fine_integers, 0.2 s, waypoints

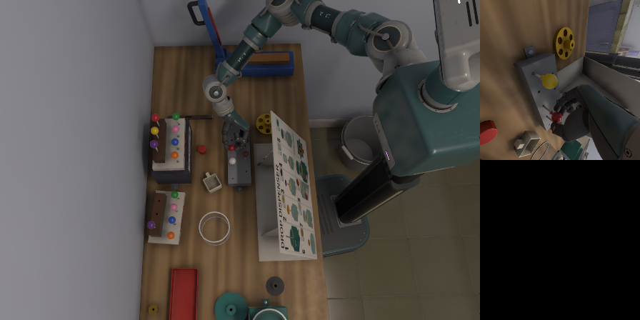R 440 -186 86, 32 69 -64, -92 7 -39, 20, tips 15 27 124, 23 63 125, 7 60 126, -10 40 66, -22 39 60. Camera 514 282 1268, -7 -33 -94, -98 19 1
43982,-18604,8599,-16948,15414,3155,1971,1459,2675,12430,2348,6309,12537,685,5984,12589,-977,4034,6616,-2155,3883,5968

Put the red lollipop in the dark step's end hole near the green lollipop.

44018,-18591,8884,-16945,15412,3149,294,1558,3329,12337,2350,5944,12442,582,5970,12450,-977,4034,6318,-2055,3983,5768
